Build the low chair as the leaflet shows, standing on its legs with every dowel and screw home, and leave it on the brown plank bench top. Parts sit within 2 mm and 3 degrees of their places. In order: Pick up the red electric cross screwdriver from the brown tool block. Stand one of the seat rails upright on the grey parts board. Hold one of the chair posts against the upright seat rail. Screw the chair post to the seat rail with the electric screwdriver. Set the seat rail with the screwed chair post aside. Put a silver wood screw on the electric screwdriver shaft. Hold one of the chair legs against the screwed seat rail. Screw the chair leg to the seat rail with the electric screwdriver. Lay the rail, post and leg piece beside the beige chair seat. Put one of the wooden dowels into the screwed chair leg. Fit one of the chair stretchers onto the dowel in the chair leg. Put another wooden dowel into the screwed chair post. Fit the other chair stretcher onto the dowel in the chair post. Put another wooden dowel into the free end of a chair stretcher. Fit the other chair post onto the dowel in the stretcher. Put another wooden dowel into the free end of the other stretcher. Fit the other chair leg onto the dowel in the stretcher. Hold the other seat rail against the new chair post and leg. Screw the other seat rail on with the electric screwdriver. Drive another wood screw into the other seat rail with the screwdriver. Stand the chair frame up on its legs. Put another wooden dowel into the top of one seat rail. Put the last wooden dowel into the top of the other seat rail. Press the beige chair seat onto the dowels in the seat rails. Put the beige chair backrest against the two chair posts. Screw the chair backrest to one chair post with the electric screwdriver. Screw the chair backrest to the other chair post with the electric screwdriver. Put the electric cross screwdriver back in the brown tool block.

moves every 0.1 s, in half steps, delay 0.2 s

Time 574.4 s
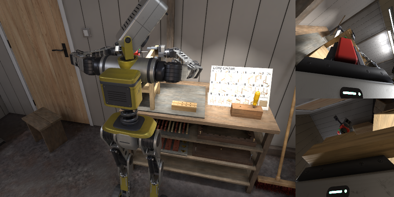C532 R493619602402500518500600500060e565622522 L467619613599498489492429431042e377608556

L483496499e495498496
L465496502e491500492
L452498505e489498494
L445498507e488498493
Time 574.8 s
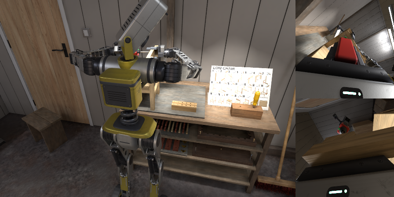C532 R493619601401500516500600500060e564622522 L463618612599499488490430430042e376607555

L445498507e486494489
L455498505
L471498504
L486498501
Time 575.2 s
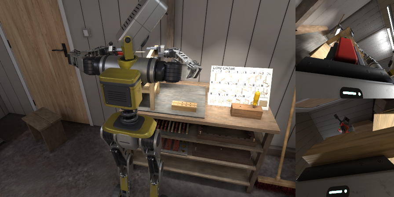C532 R493619601401500516500600500060e564622522 L452619614599499488491430430042e373606554

hold
hold
hold
hold
